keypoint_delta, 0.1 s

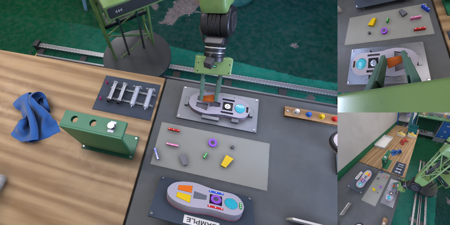R 97 661 362, -10 70 -71, -99 -4 11, 37. Base. Camera 723, -5 90 43, 100 5 0

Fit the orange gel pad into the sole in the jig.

R497514517477482484490486494 B500500500
